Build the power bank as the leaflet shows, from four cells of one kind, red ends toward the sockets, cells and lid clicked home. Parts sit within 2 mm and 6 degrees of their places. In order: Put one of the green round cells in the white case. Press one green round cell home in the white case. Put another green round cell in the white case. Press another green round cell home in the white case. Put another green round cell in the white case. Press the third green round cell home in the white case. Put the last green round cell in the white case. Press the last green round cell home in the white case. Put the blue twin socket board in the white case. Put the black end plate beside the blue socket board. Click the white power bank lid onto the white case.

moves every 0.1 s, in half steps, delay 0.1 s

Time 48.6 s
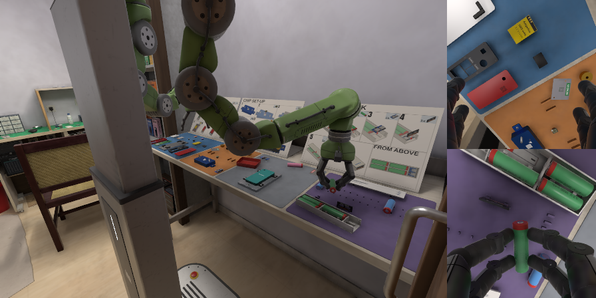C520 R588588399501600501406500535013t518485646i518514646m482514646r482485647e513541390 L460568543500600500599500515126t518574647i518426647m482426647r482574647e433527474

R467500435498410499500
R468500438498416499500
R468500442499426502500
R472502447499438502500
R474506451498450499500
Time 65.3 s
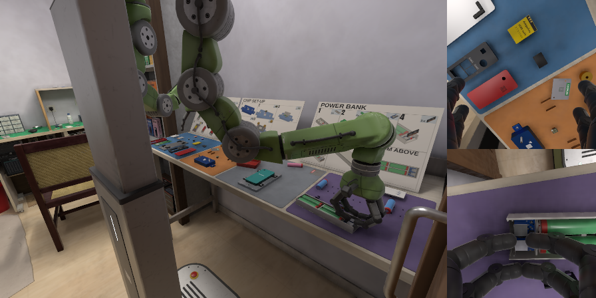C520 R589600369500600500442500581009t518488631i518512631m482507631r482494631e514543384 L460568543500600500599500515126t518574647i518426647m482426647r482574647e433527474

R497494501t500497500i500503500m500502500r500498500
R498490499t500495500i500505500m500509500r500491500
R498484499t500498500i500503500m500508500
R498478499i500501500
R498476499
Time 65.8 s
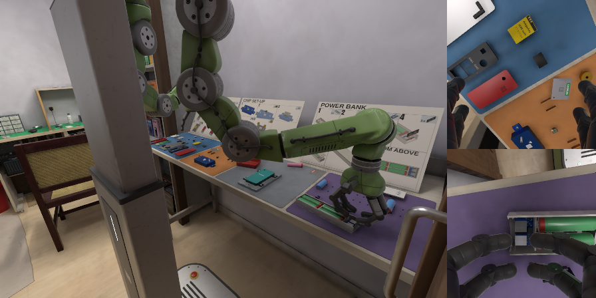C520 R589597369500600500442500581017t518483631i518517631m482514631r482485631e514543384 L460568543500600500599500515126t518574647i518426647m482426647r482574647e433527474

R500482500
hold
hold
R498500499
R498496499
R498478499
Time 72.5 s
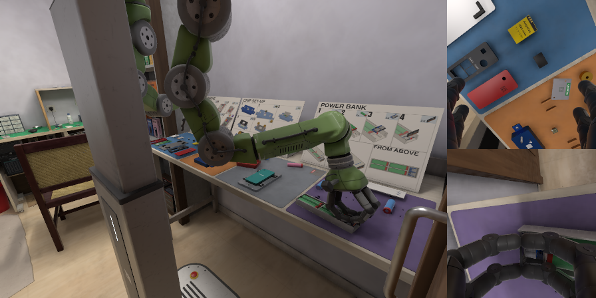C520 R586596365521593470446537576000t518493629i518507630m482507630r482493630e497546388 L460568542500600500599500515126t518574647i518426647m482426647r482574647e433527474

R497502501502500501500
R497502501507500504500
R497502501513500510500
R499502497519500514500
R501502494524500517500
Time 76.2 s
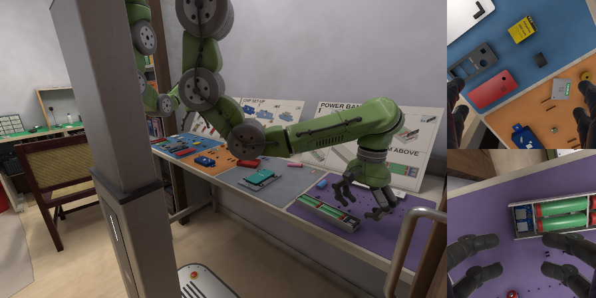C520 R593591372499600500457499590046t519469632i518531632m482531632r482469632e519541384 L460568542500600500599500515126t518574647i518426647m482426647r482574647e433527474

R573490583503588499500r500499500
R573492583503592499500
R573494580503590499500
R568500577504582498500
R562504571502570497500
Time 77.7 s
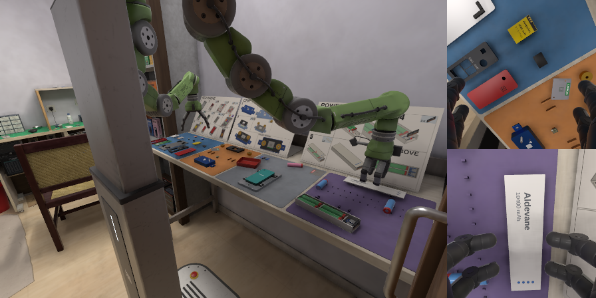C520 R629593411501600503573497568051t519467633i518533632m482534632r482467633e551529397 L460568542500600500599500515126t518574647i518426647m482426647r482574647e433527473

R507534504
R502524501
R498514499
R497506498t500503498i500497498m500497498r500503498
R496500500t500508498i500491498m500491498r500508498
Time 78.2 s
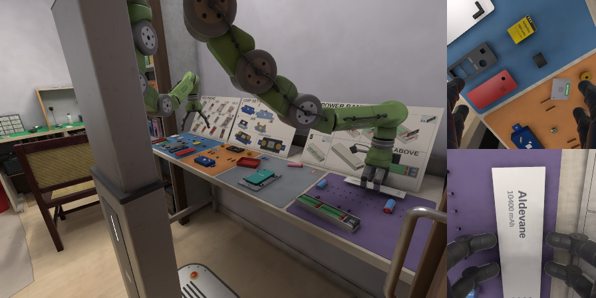C520 R630600411500600500573500568051t519467633i518533632m482534632r482467633e554527398 L460568543500600500599500515126t518574647i518426647m482426647r482574647e433527473

R496500500t500501500i500498500m500498500r500502500
Rt500501499i500496499m500496499r500503499
Rt500501498i500496498m500497498r500503498
Rt500503498i500495497m500495497r500505497
R498500499t500505499i500493498m500493498r500507498
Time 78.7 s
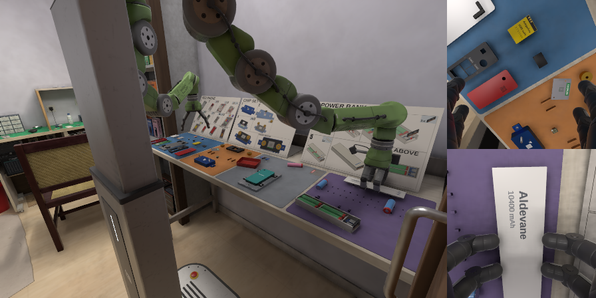C520 R630601411501600500573499568042t518470630i518529630m482529630r482471630e554527398 L460568543500600500599500515126t518574647i518426647m482426647r482574647e433527473

Ri500494499m500494499
hold
R498498499t500505499
R498480499
R496458500i500493498
R482438491500502500500t500505498i500492497m500492497r500507498
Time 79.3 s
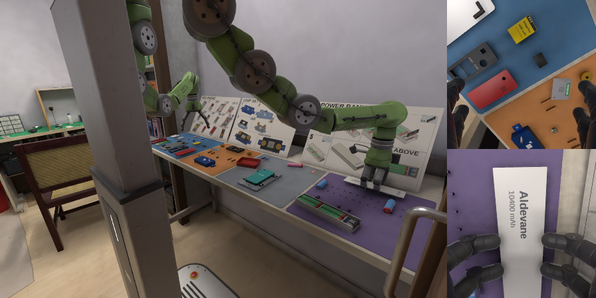C520 R630599411500600500573499568041t519471631i518528631m482528630r482472630e554527398 L460568543500600500599500515126t518574647i518426647m482426647r482574647e433527474

R459434479501504498500
R429452463501506498500t500507498i500490497m500490497r500508497
R406478451503508499500
R394494444504508498500
R394498444504508498500
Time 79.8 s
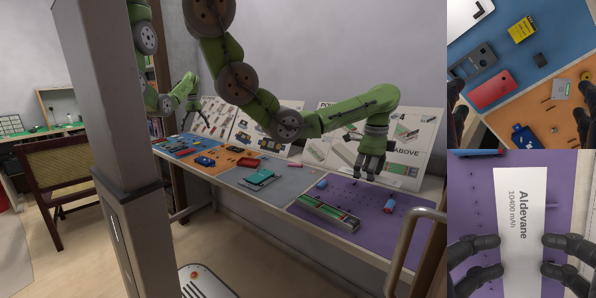C520 R617587405503600502576497565041t519472631i518528631m482528631r482472630e539536394 L460568542500600500599500515126t518574647i518426647m482426647r482574647e433527473

R394502446503508499500
R399502447501508498500
R406504451501506498500
R419506457502506501500
R431514464502504501500
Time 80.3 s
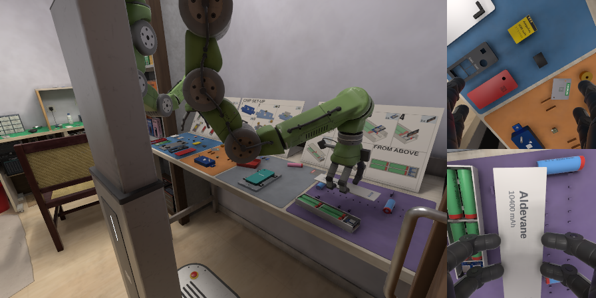C520 R590587391507600505580491560041t519472631i518528631m482528631r482472630e511545388 L460568543500600500599500515126t518574647i518426647m482426647r482574647e433527474

R447522472
R468526483499502502500
R486524492
R495516497
R498506499
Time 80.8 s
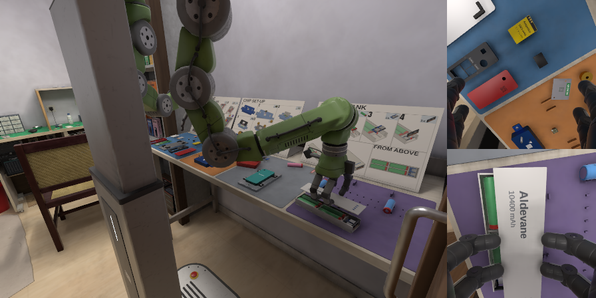C520 R579592385507600505581491558041t519472631i518528631m482528631r482472630e500547388 L460568543500600500599500515126t518574647i518426647m482426647r482574647e433527474

R498500499
hold
hold
hold
R490502494501500498500
R481504488501498498500
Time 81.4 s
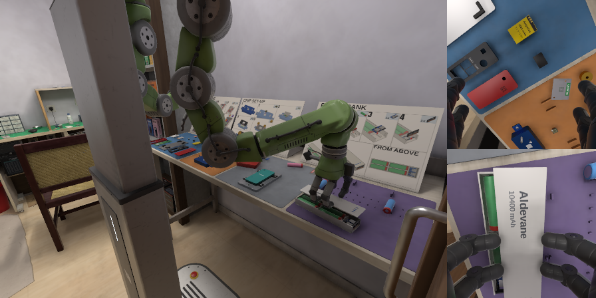C520 R578593384507600505581491558041t519472631i518528631m482528631r482472630e499547388 L460568543500600500599500515126t518574647i518426647m482426647r482574647e433527474

R479510485
R484512488
R490514494
R495512497
R498510499
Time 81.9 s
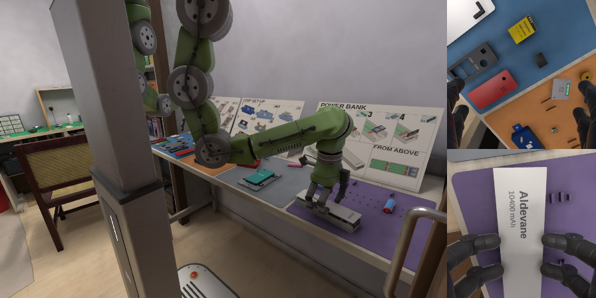C520 R575596382508600506581491558041t519472631i518528631m482528631r482472630e495548388 L460568543500600500599500515126t518574647i518426647m482426647r482574647e433527474

R498508499
R497506498
R495504497499500502500
R495504497497500505500i500489496r500507499
R497504498495500509500
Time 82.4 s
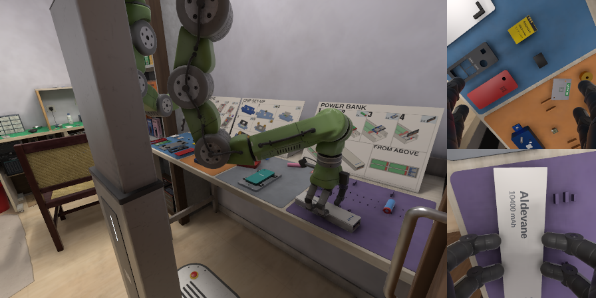C520 R574597382506600505581492559041t519472630i518529631m482529631r482473630e495548388 L460568543500600500599500515126t518574647i518426647m482426647r482574647e433527474

R499502497495500508500
R498504499496500507500
R497508498
R497512498499500502500
R495518497
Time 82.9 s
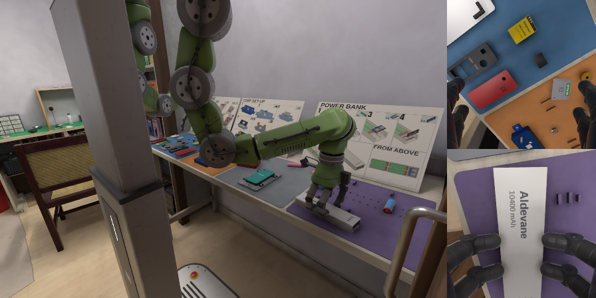C520 R574598382501600501581498559041t519472631i518529631m482528631r482472631e498548388 L460568543500600500599500515126t518574647i518426647m482426647r482574647e433527474

R495522497
R495522497i500490497r500509497
hold
hold
R497512498
R497506498t500505499i500492498m500492498r500506498
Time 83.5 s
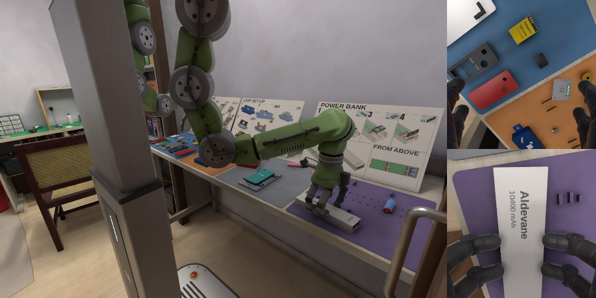C520 R574598382502600501581498559041t519472630i518529630m482529630r482473630e498548388 L459569543500600500599500515126t518574647i518426647m482426647r482574647e433527474

R497502498t500501499i500497499m500497499r500502499
R497500498t500499500i500501500m500501500r500499500
R497498498t500498500
R497494498t500498500i500503500m500503500r500498500
R497482498t500497501i500503502m500503501r500497500
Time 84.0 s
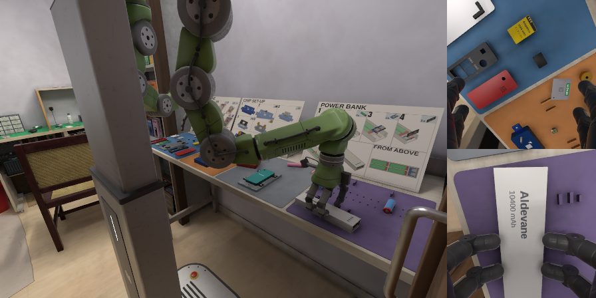C520 R574598382501600501581499559043t519471630i518529630m482529630r482472630e498548388 L460568543500600500599500515126t518574647i518426647m482426647r482574647e433527474

R498468499t500496503i500504504m500504504r500495504
R498448499r500495504
R496430500m500502502
R491420499t500499501
R488420500
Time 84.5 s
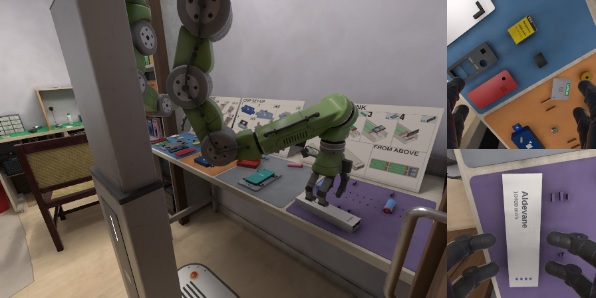C520 R574587382501600501581499559052t519466633i518534634m482534634r482466634e499546388 L460568543500600500599500515126t518574647i518426647m482426647r482574647e433527474

R487428499
R487442499
R490456501
R493470500
R496484500e493472500 Le500502500
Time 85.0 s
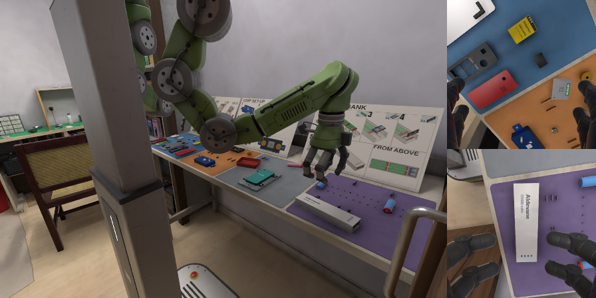C520 R571570382501600501581499559053t519466634i518534634m482534634r482466634e499536388 L460568543500600500599500515126t518574647i518426647m482426647r482574647e433527474

hold
hold
R499500497
hold
hold
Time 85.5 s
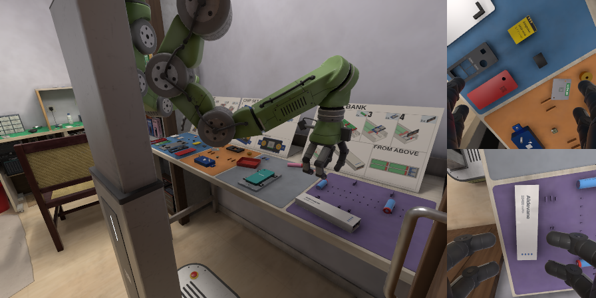C520 R570568382501600501581499559053t519466634i518534634m482534634r482466634e498533388 L460568543500600500599500515126t518574647i518426647m482426647r482574647e433527474

hold
hold
hold
hold
hold
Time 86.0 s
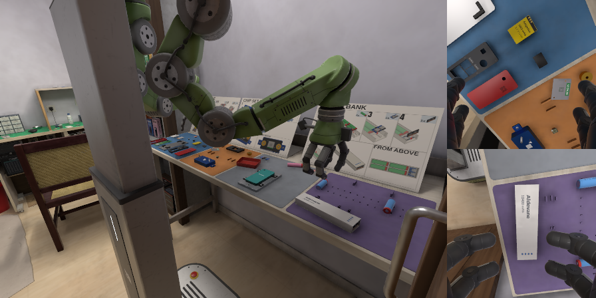C520 R570568382501600501581499559053t519466634i518534634m482534634r482466634e498533388 L460568543500600500599500515126t518574647i518426647m482426647r482574647e433527474

hold
hold
hold
hold
hold
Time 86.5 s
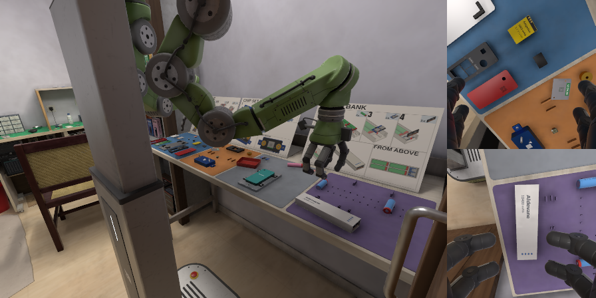C520 R570568382501600501581499559053t519466634i518534634m482534634r482466634e498533388 L460568543500600500599500515126t518574647i518426647m482426647r482574647e433527474

done
